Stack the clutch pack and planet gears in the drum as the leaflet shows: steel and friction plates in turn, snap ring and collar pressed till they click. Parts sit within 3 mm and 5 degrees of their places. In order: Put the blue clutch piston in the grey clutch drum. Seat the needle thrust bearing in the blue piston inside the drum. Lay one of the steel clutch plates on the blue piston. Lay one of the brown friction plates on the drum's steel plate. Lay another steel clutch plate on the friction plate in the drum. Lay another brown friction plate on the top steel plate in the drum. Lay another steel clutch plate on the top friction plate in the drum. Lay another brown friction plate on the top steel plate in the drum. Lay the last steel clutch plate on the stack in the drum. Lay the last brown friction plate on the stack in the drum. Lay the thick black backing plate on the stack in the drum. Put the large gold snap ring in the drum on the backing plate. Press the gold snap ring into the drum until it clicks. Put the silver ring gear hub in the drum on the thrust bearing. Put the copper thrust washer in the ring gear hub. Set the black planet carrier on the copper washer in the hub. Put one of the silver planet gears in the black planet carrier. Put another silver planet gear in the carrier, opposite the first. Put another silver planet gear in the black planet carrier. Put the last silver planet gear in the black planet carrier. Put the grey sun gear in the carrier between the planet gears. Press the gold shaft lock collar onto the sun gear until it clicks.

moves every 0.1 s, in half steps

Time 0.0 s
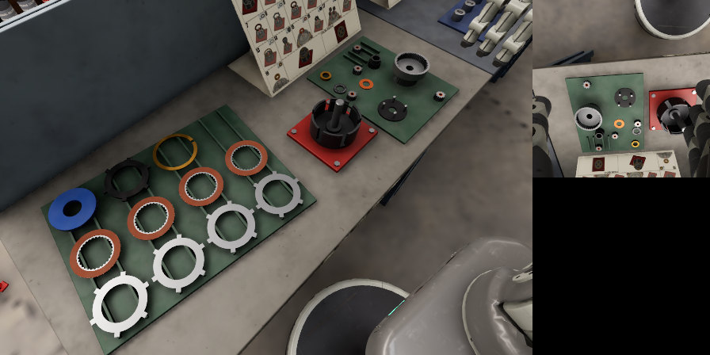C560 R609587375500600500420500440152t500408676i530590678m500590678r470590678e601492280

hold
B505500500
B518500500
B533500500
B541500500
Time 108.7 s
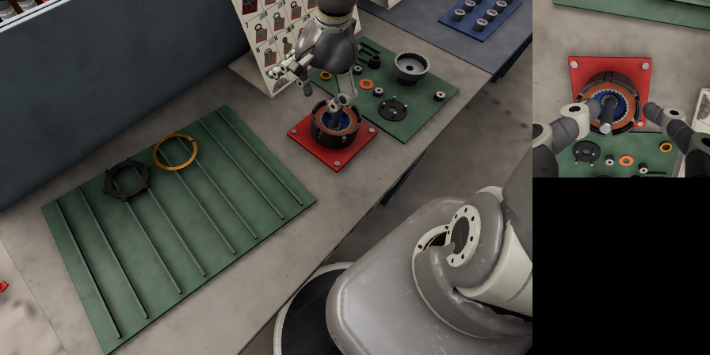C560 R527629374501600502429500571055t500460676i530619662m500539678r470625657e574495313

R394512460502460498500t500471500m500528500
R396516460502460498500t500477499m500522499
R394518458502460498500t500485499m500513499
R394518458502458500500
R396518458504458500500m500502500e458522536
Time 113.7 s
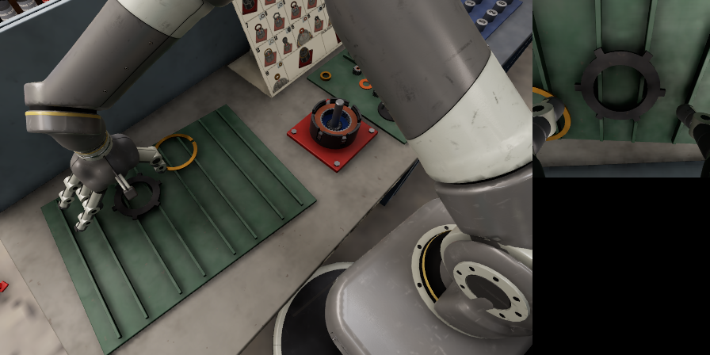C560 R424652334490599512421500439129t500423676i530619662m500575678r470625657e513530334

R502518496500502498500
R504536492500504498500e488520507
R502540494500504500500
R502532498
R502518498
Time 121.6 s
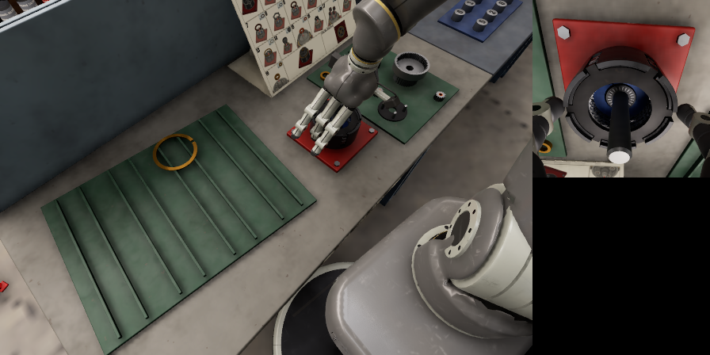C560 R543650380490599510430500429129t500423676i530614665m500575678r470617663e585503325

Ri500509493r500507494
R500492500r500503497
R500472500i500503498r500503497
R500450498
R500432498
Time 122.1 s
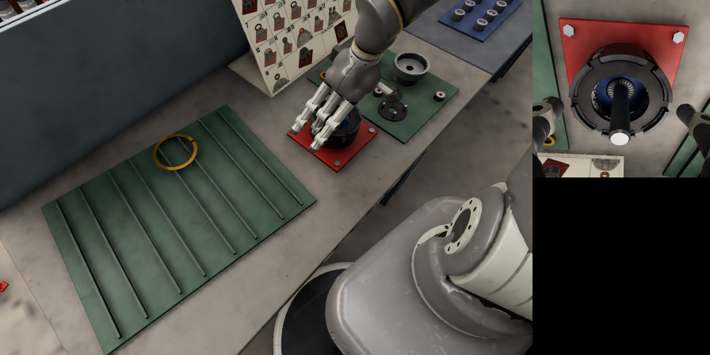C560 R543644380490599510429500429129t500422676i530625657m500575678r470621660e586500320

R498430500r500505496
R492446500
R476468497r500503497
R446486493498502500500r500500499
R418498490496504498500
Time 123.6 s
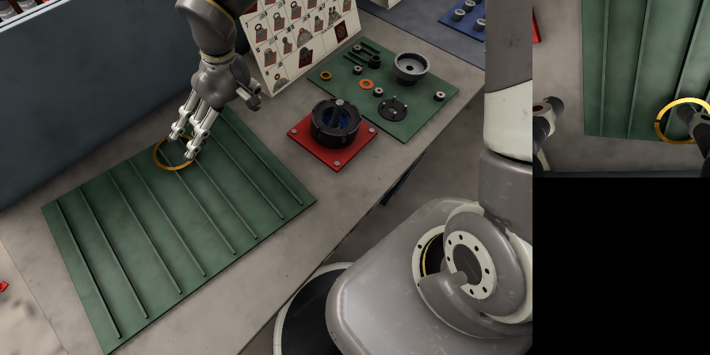C560 R476642369498600504423500436130t500422676i530625657m500575678r470625657e548511336

R389522482
R391524482498504500500
R397528484498504500500
R411532487498502500500t500502500m500498500
R440532491498502500500t500510502i500496503m500484502r500498502
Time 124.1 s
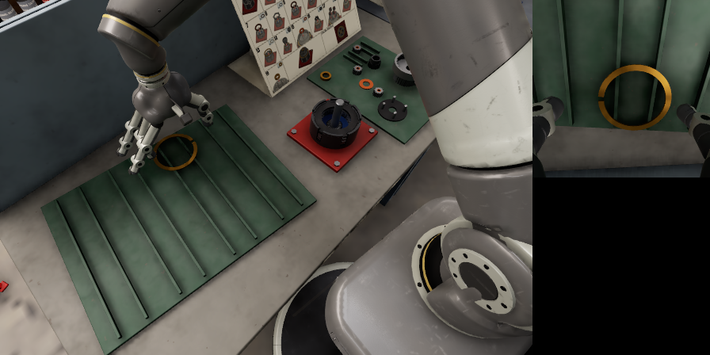C560 R447650365500600500421500439129t500423676i530625657m500575678r470625657e526526341

R468524494t500502500i500499500m500497500r500499500
R490510499t500513502i500496503m500481502r500497502
R500502502t500498499i500503498m500506499r500502498
Rr500503497
Rm500511498r500503497
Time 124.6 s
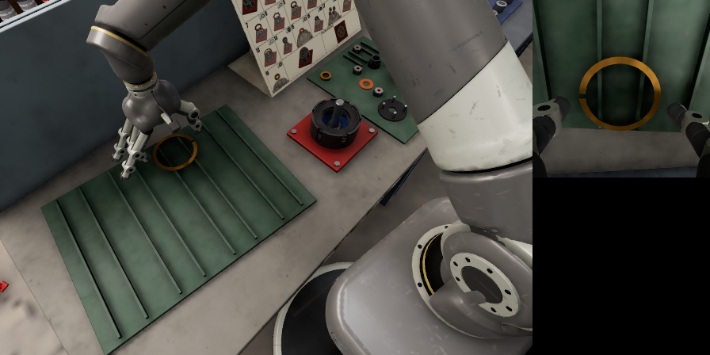C560 R443653364500600500421500439116t500428677i530625657m500567679r470620661e522530341

R500506500r500505496
R500522500
R500536502r500505496
R500538502r500505496
R500528500r500502498
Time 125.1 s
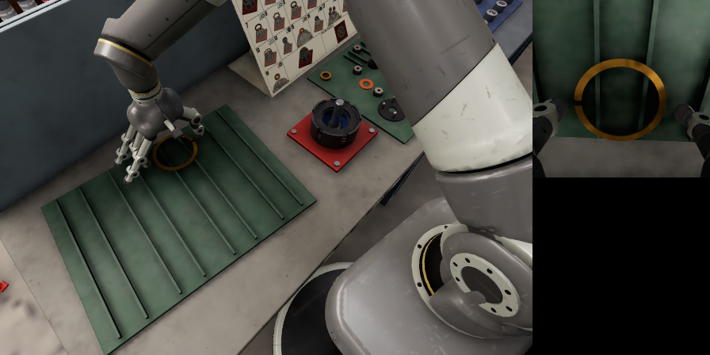C560 R442660364500600500421500439123t500426676i530625657m500572678r470624658e521533343

hold
R500502500r500501499
Rr500503497
Rt500507500m500493500r500503497
Rt500512500m500488500
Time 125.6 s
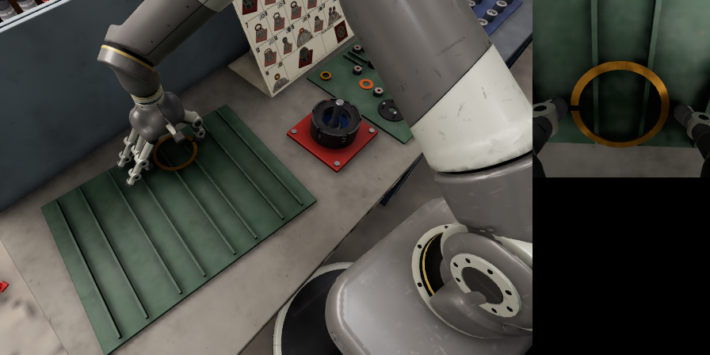C560 R442661364500600500421500439118t500428676i530625657m500569678r470622659e520534343

Rm500488500
Rt500508500m500488500
Rt500496501m500497501r500502498
Rt500499501i500497503m500492501r500499500
Rt500504501i500492507m500488501r500495504
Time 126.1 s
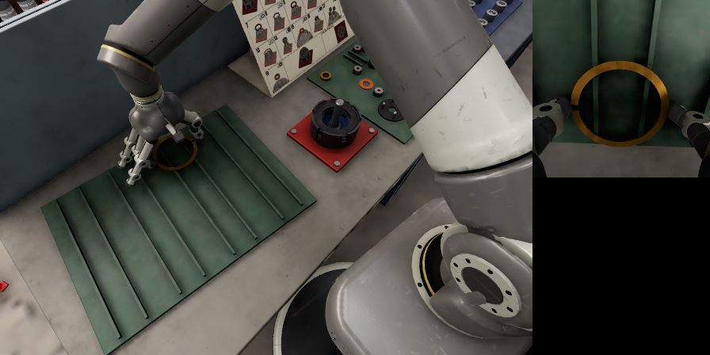C560 R442661364500600500421500439109t500431676i530624657m500563678r470620661e520534343

Ri500491508m500490501r500493505
R502500500t500510500i500491507m500487500r500494504
R502496500i500491507r500496503
R500492500i500492505r500499500
R498488500i500493505
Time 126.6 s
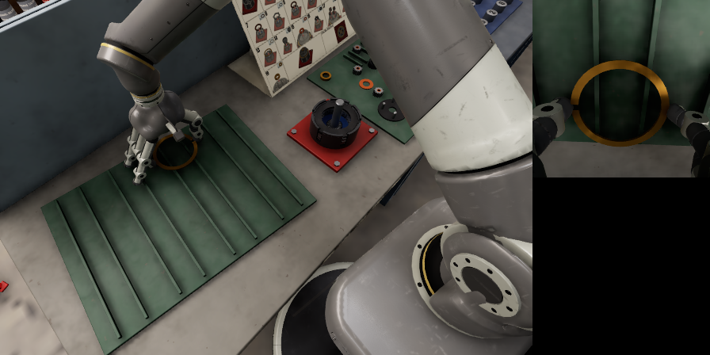C560 R443660364500600500421500439106t500433676i530609669m500562678r470606671e520534343

R498486500r500501499
R500486500i500495503
R502488500i500499501
hold
R500498500i500499500
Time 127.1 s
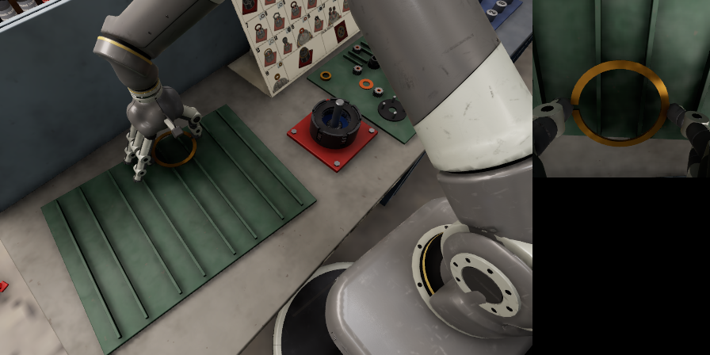C560 R443657364500600500421500439106t500433676i530607671m500562678r470603673e521532342

Ri500500499
Ri500499500
R506494500i500496502
R522480503i500493504
R546464506500498498500
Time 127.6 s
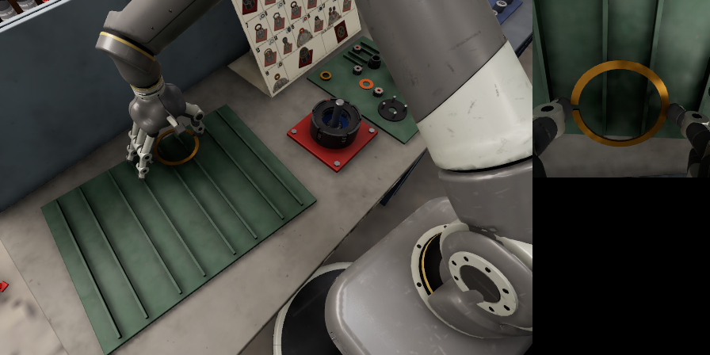C560 R446654365500600500421500439106t500433676i530601674m500562678r470603673e523530342

R577458512500496498500e564452497
R601460515500496500500e582444496
R613462518500496500500e587442491
R617464518e585446483
R617466518498496498500
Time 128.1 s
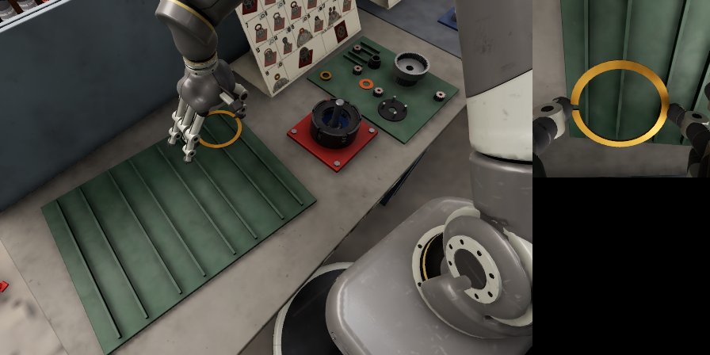C560 R475644369500600501423500436106t500433676i530598675m500562678r470603673e544515339

R617468518498494498500
R617468518
R619468518498496498500
R617468518
R617468518498496498500
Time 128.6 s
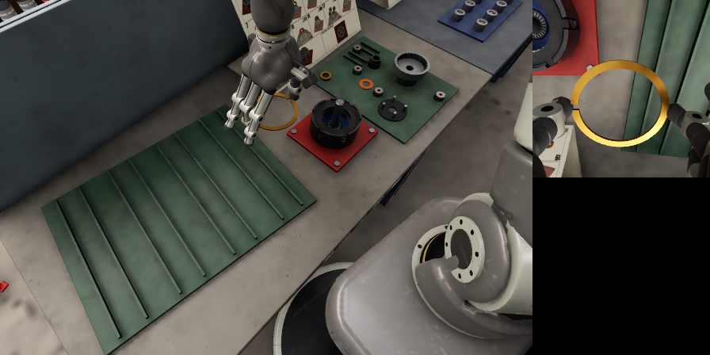C560 R504636374500600501426500433106t500433676i530598675m500562678r470603673e565503329

R617468518498496500500
R617472518500496500500
R615478518500496498500
R605490516498496498500
R579510512e532502494
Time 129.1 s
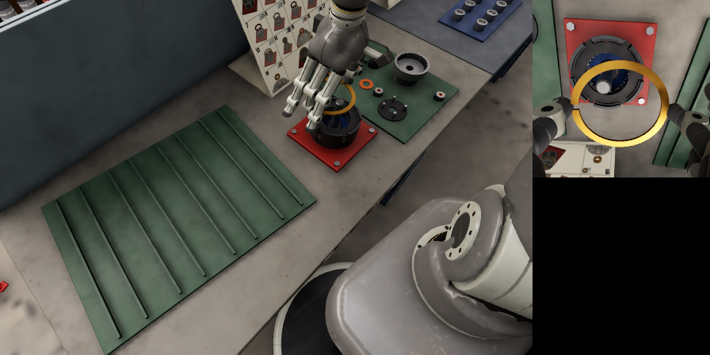C560 R538630379499600500429500429106t500433676i530598675m500562678r470603673e579497316

R550530509e525510515
R522548505500500498500
R504556500
R498552500
R498540500
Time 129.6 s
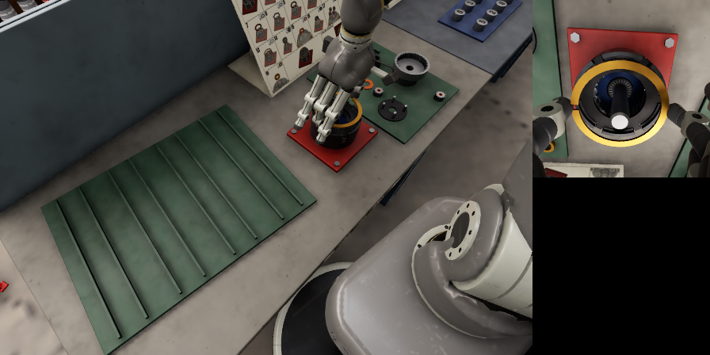C560 R542643380500600500429500429106t500433676i530598675m500562678r470603673e582501324

R500520500
hold
hold
hold
R500500500
R500502498500498500500
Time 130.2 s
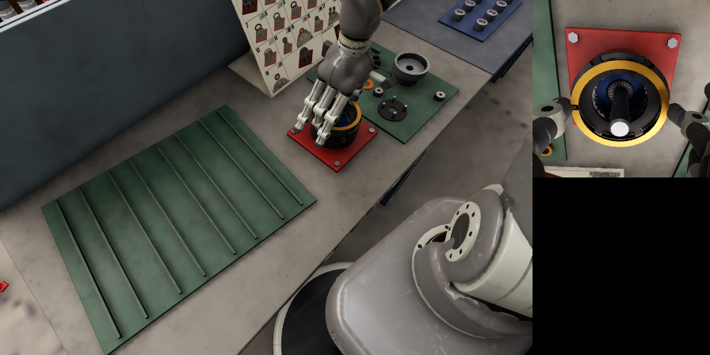C560 R542644380500600500429500429106t500433676i530598675m500562678r470603673e582502326

R500508498
R500512500t500506500i500499500m500490500r500504498
Rt500502500m500497500r500501499
Rt500499500i500501500m500501500r500501500
Rt500497500i500501500m500502500r500499501
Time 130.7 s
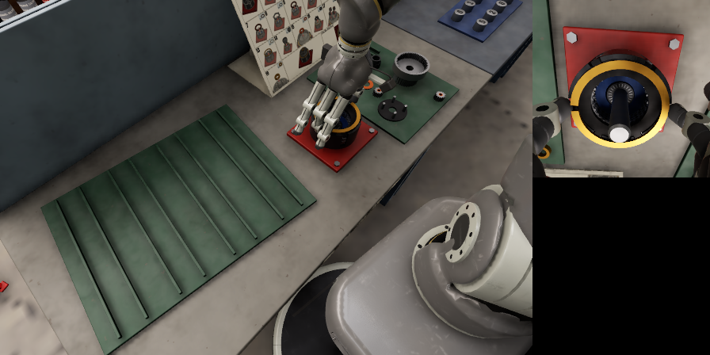C560 R542646380500600500430500429109t500432676i530599675m500564678r470604673e582503327

R500500500m500503500r500496503
Rt500497500m500504500
R500498500t500496500i500512492m500505500r500510493
R500488498i500515491m500504500r500510493
R500480498t500498500i500516490m500503500r500518487
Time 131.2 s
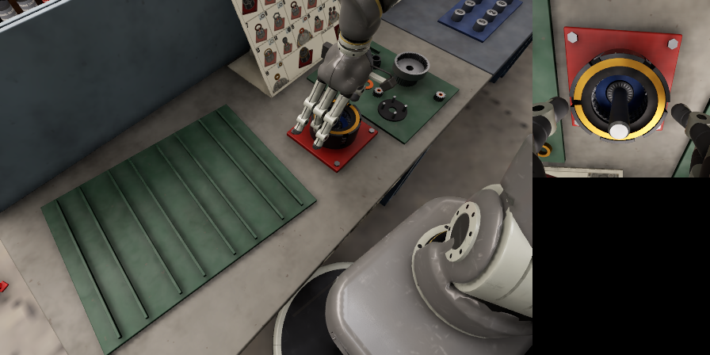C560 R542645380500600500430500429118t500428676i530607670m500569678r470606672e582503326

R500486500i500515489r500512491
Rt500501500i500510492
R500500500t500501500i500508493r500514488
Rt500501500
Rr500511491
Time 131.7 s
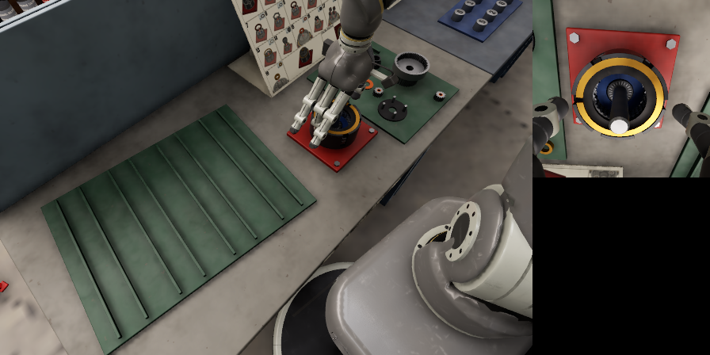C560 R543643380500600500430500429119t500428676i530623658m500570678r470618663e582502325

hold
Rt500508500i500501499m500493500
Rt500512500m500489500
R500502502m500489500r500501499
R500510502t500508500m500489500
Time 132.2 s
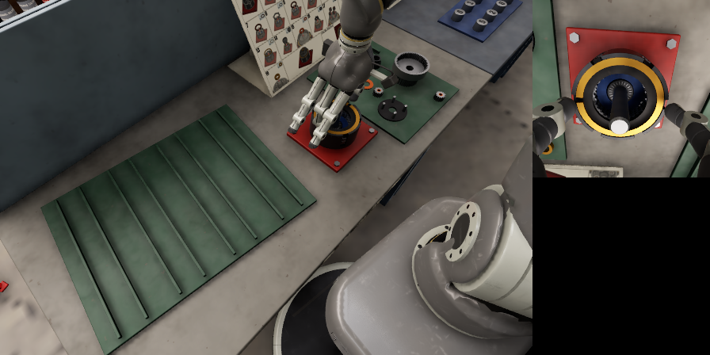C560 R542644380500600500430500429099t500437676i530624657m500560678r470624658e582502325

R500514500t500505500m500489500
R502512500t500505500m500489500
R502510500t500506500m500495500
R502512500t500508500m500495500
R502516500t500509500
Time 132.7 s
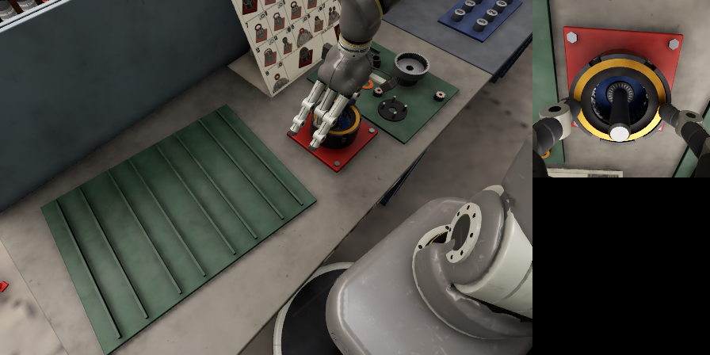C560 R543646380500600500430500429089t500442676i530624657m500554678r470623659e582503327

R500520500
R500514500t500505500
R502500500t500501500m500494501
R502486500t500509500i500497503m500485500r500500499
R500474500t500516499i500493506m500475497r500496503
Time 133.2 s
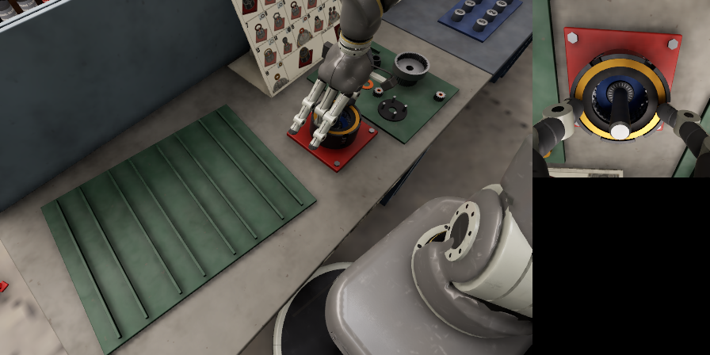C560 R543645380500600499430500429083t500445676i530624657m500551678r470622659e583503326

R500474500t500501500i500501500m500501500r500504497
R500488500t500495500r500505496
Rr500509492
Rr500504496
hold
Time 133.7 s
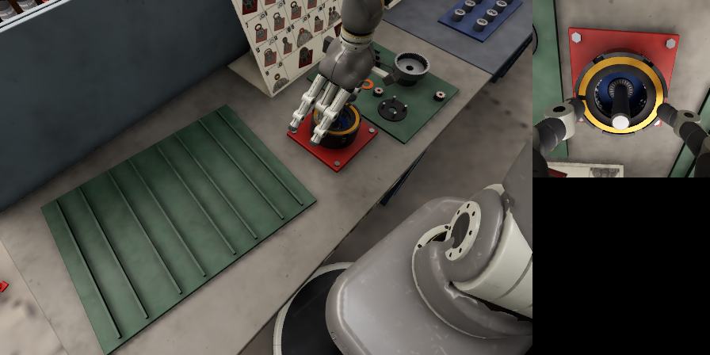C560 R543642380500600500430500429082t500446676i530625657m500552678r470625657e582501324

hold
Rt500499500m500501500
Rt500493502m500506502
Rt500484504m500519503
Rt500470502m500526502
Rt500471499m500530498
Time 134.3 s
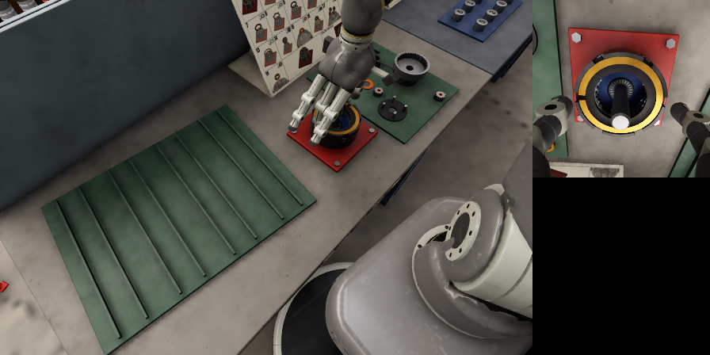C560 R543642380500600500430500429125t500426679i530625657m500573681r470625657e582501324

Rt500475496m500522497
Rt500487497
Rt500493498
hold
R500496500
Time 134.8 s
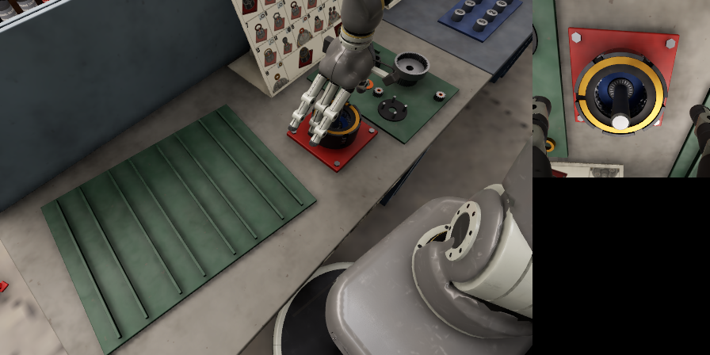C560 R543642380500600500430500429152t500408676i530625657m500591678r470625657e582501324

R500478500
R502460500
R512450507500502500500
R523448519500506500500t500505500m500496500
R546458541500510500500t500512500m500488500
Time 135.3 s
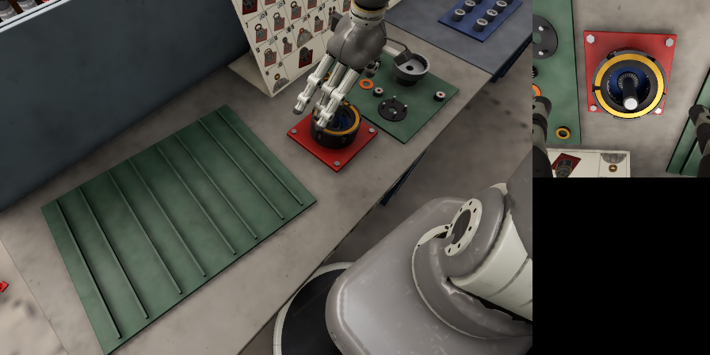C560 R545631382500600501428501430152t500408676i530625657m500590678r470625656e582497317

R567474558498514500500t500512500m500488500
R580492568498516500500t500511500m500489500
R586504573500518500500t500508500m500489500e542528534
R584510571500518500500t500507500m500489500
R584514569500516500500t500506500m500496500
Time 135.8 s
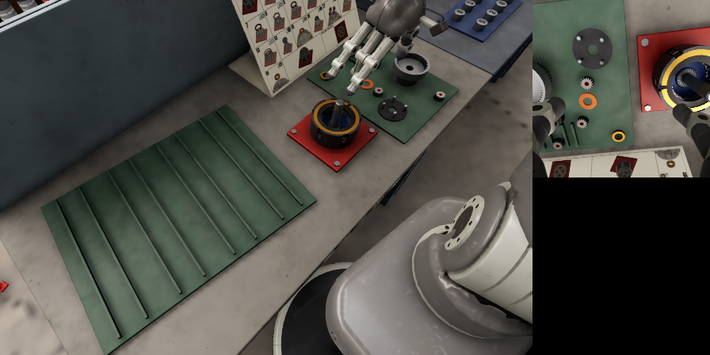C560 R566629400500600499419499442123t500424677i530625657m500571678r470625656e592503323

R584514571502516498500t500506500m500496500
R584514573502518498500m500500499
R582516571502518500500t500502501i500498502m500488501r500497503
R582522569502516500500t500499499i500500501m500498500r500500501
R579530564502514498500t500503499
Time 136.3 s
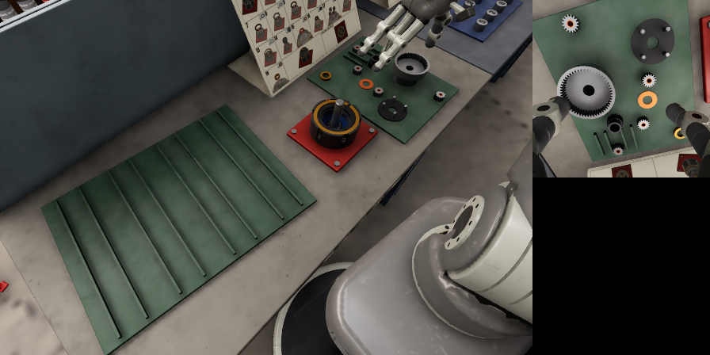C560 R590633420499600499410499456110t500429677i530624657m500562679r470624658e601515335

R567536558502514498500t500502500m500498500
R544536540502510498500t500512501i500497503m500481500r500497503
R523532519t500502500i500501499m500501500r500501499
R506518506
R500506502t500497499
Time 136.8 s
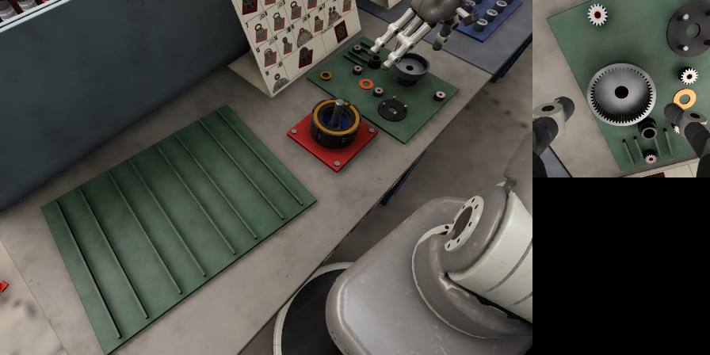C560 R601642429500600500407500462105t500434677i530624658m500562679r470624657e605525343

hold
hold
R498514498
R498530498
R498534498500498500500e512518509
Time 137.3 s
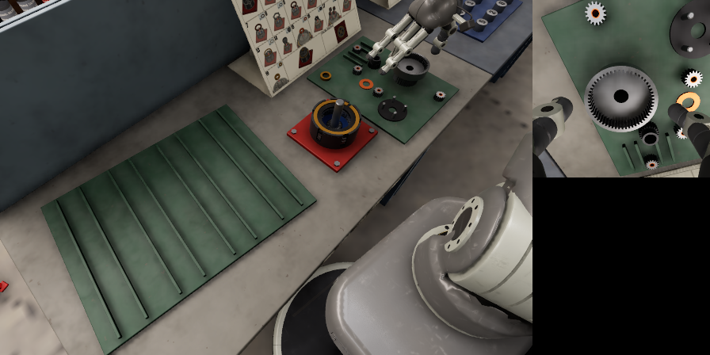C560 R601646429500600500408500462109t500432676i530625657m500565678r470625657e605526344

R498530500
R500526498
R498524498
R498516500
hold
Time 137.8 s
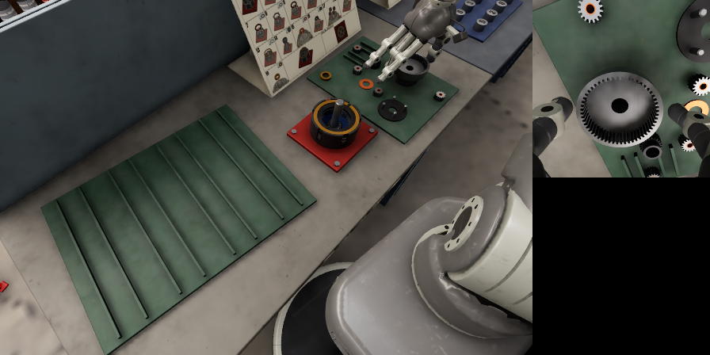C560 R600652429500600500408500461109t500432676i530625657m500565678r470625657e606530346

hold
Rt500507500m500497500
Rt500515500m500489500
Rt500513500
Rt500508500m500489500
Rt500496500i500499501m500499500r500499501
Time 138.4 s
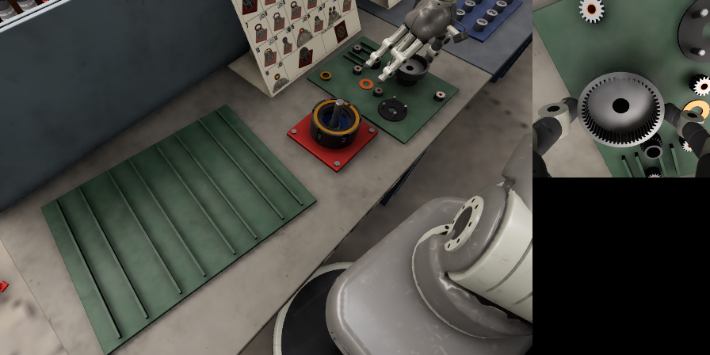C560 R601652429500600500408500461091t500442676i530625657m500556678r470625657e606530346

Rt500506500i500496503m500485499r500496503
Rt500517499i500493506m500471496r500493506
Rt500524498i500493506m500466494r500493506
Ri500492506r500492506
R502496500t500529496i500492506m500461492r500492506
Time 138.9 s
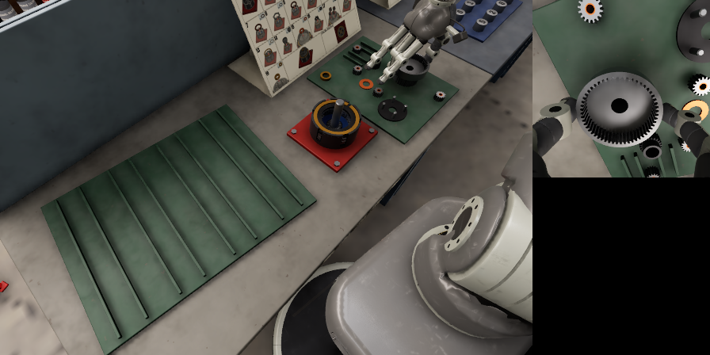C560 R600652429500600500408500461087t500442676i530617663m500552678r470617663e606529346

R502492500i500492506r500492506
R500488500i500492505r500492505
R500482500i500492505r500492505
R500478500i500494504r500493504
R500480500i500493504r500493504
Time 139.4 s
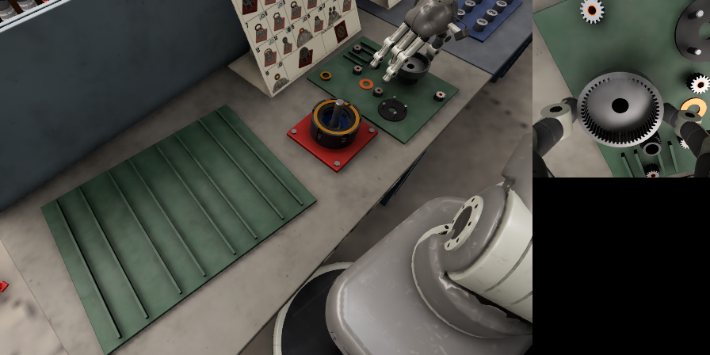C560 R600650429500600500408500461087t500443676i530605671m500553678r470605671e606528345

R500480500
Ri500498501r500495503
Ri500498501r500496502
R498496498
R498492498
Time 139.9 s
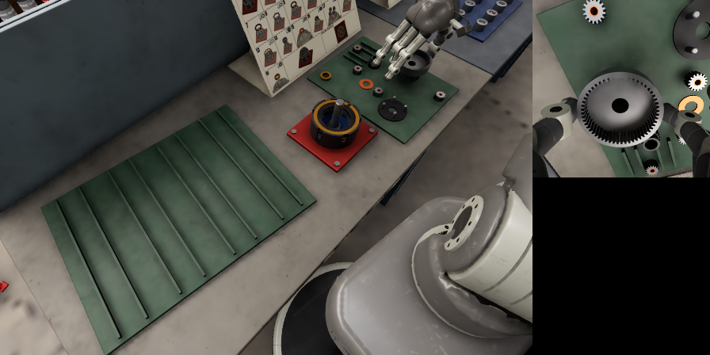C560 R601648429500600500408500461087t500443676i530601674m500553678r470598675e606528345

R492476492
R481456483
R458442464500502500500
R435438446
R423442436t500527497i500498500m500460491r500499500
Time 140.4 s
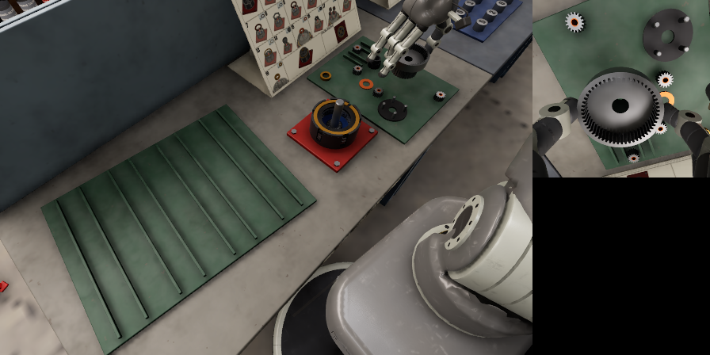C560 R592638422500600501407500462087t500443676i530599675m500553678r470597676e601517337

R418448429498502500500
R416454427i500498501r500498500
R414456427498502502500i500497501
R414456427
R416456427498502500500e463458446
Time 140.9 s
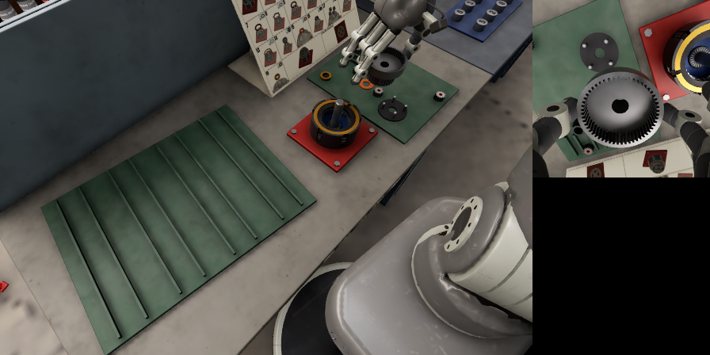C560 R569626402500600500407500464087t500443676i530595676m500553678r470595676e589502322

R414458427
R416462429498502502500
R420472432498502502500
R427484438500502500500
R448502457
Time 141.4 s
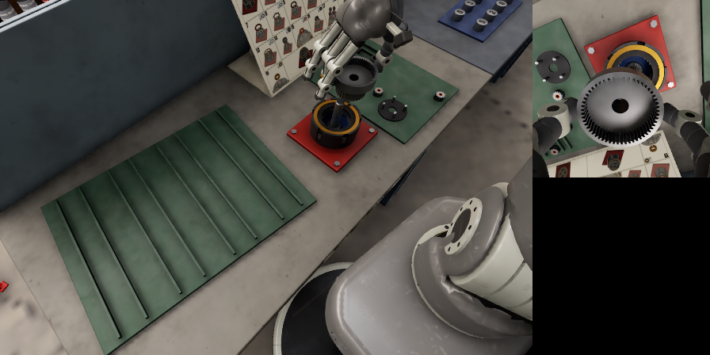C560 R546619383501600501406501466087t500443676i530594676m500553678r470595676e578493308

R471514476498500502500
R490512493
hold
hold
R500494498
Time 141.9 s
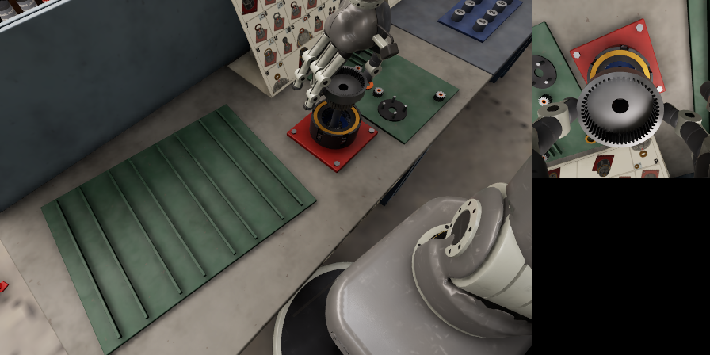C560 R542622380500600500406500466087t500443676i530594676m500553678r470595676e577493309

hold
hold
hold
R502496498
hold
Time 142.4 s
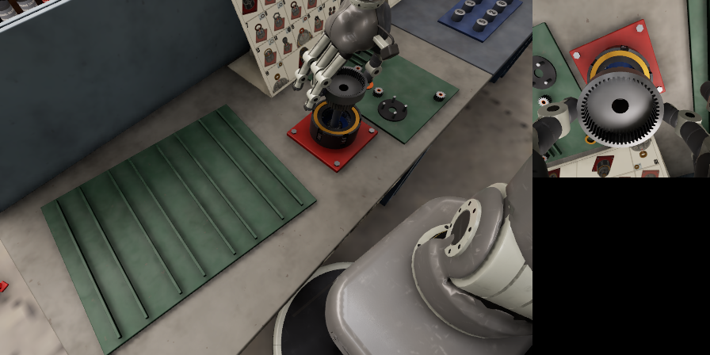C560 R543622380500600500406500466087t500443676i530594676m500553678r470595676e577493309

hold
hold
R500494500500502500500
R500498502
R500502502
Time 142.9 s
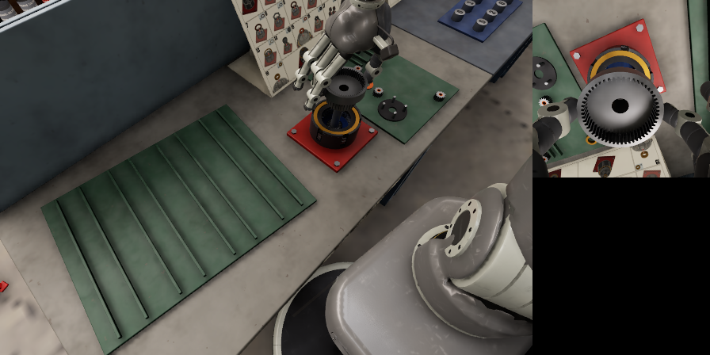C560 R543623380500600500406500467087t500443676i530594676m500553678r470595676e577493309

R500508500
R500510498
R500512498
R500522500
R500532500
